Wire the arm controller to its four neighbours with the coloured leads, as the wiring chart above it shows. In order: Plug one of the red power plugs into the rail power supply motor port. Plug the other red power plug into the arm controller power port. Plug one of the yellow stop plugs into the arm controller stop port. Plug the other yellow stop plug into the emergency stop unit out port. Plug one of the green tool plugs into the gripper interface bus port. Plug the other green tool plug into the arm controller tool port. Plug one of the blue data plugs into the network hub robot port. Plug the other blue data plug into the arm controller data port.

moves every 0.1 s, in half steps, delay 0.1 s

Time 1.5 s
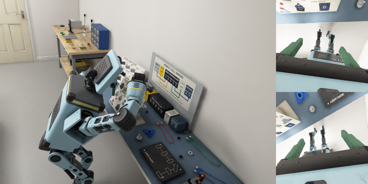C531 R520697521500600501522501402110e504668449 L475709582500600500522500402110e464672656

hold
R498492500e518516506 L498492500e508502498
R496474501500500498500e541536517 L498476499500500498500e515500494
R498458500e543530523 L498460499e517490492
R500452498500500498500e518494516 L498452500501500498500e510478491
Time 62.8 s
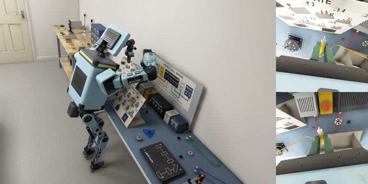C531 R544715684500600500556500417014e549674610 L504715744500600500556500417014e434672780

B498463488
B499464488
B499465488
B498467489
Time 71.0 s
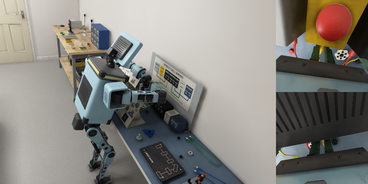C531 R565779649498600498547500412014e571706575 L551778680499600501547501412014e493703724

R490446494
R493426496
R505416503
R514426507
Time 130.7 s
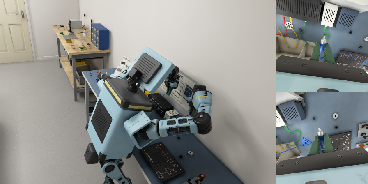C531 R624715537500600500546500411014e611671461 L591715602500600500546500411013e527671643

B499520500
B499518500
B500515500
B500513500
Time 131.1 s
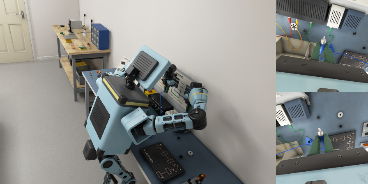C531 R620715545500600500546500411014e607671469 L587715609500600500546500411013e523671650

B500510499
B500507499
B500504500
hold
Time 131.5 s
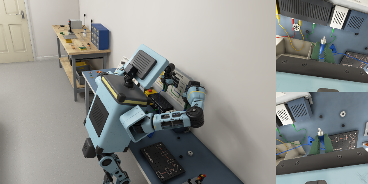C531 R618715548500600500546500411014e605671473 L585715613500600500546500411013e521671654

hold
hold
hold
R460520489 L460520489
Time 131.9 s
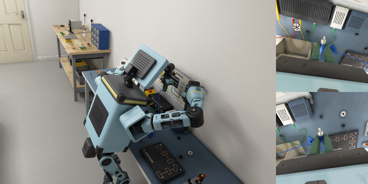C531 R618715549500600500546501411014e605671473 L585715613500600500546500411013e521671655

R421542480 L421542478
R403550474 L401552473
R405550474e497508472 L403550472e457512535
R419554479499498502500e498508482 L416554477e467514526
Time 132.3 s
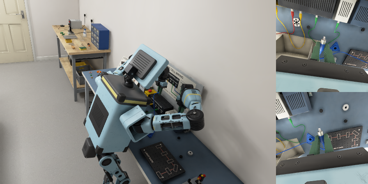C531 R605722545501600500546500411014e604673468 L571722610501600501546500411013e514673661

R437558485e502512493 L436556483e475516523
R462562495 L463558491
R486566503 L489560498
R515568513500500500500 L516560506
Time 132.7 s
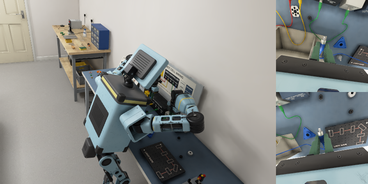C531 R591734542500600500547500412014e605676466 L557734606500600500546500411013e509677666

R533572519 L534562512
R545574524 L547564515
R551574525e512534524 L552566518
R552574527e511532528 L554566518
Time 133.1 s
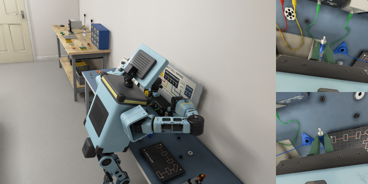C531 R597750546499600500547500412014e608684470 L564747608500600500546500411013e513685665

R552576527e510536533 L556566517
R552576527 L556564519
R549570525 L550560519
R530546515 L531540511
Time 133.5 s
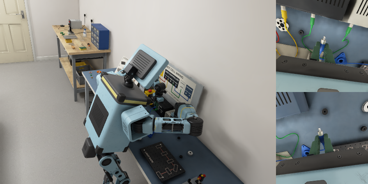C531 R608766551499600500547500412014e610692476 L575761612500600500547500411013e519693663

R512514505 L511512503
hold
hold
hold
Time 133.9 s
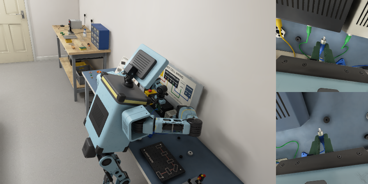C531 R612772553500600500547500412014e611695479 L579766613500600500547500412013e521696661

hold
R490510527 L502520501e505504497
R478522553 L503542503e509514494
R473530566 L504554507
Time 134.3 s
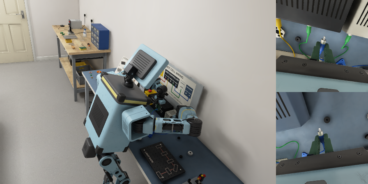C531 R611772555500600500547500411014e611696481 L580768613500600500547500412013e522696661

R478526563 L506548509500500500500
R490520542 L510534506
R504512517 L514516505
R512506505 L511506503
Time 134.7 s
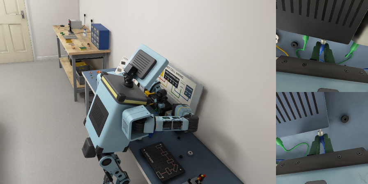C531 R606778568500600499547500412014e611700494 L581778615500600500547500412013e523701660

R509502504 L507502504
R509500504 L510498506
R510500506 L510498508
R514500507500500498500 L512500505
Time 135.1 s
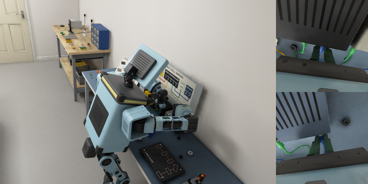C531 R608779569499600500547500412014e610701495 L583779616500600500547500412013e524702659

R516500506e499494506 L516500506
R516500506e499492506
hold
hold
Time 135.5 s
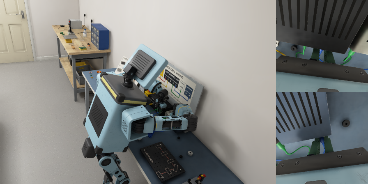C531 R609779569499600499547500412014e610700496 L584778616499600500547500412013e525702659

hold
R516500506 L514500505
R521500509 L518500508
R523500511 L521500509
R523500509 L523502509
